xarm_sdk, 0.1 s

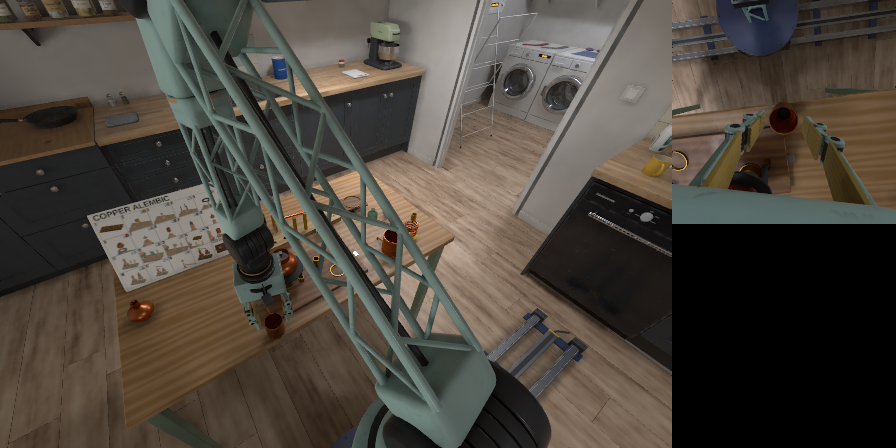R 524 92 99, 0 0 -100, 26 97 0, 74. Base. Camera 50 165 898, 61 -40 -68, -54 -84 0
arm.set_servo_cartesian([524.4, 92.4, 98.8, 179.9, -0.2, 164.9])
arm.set_gripper_position(357)
base.move(0.0, 0.0, 0.0)

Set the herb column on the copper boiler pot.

arm.set_servo_cartesian([524.4, 92.4, 83.8, 179.9, -0.2, 164.9])
arm.set_gripper_position(241)
base.move(0.1, 0.1, 0.0)
